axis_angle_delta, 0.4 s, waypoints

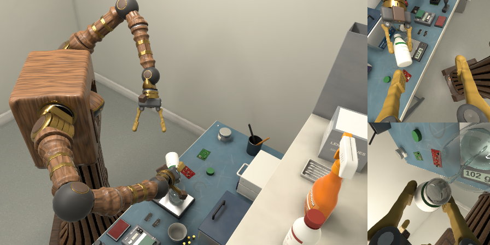R 436 -253 984, 37 74 -56, -81 -3 -58, 48. L 351 -113 1078, -10 -67 -73, -99 14 0, 100. Camera 325 -973 1910, 14 72 -68, 99 -15 4

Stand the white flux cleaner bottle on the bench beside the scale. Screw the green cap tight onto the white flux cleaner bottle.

right position: 0.2 -0.1 0.4; rotation: -1.00 -0.02 -0.02 20.3; gripper: 4.2
left position: 0.1 0.1 0.0; rotation: 0.88 -0.38 -0.28 0.5
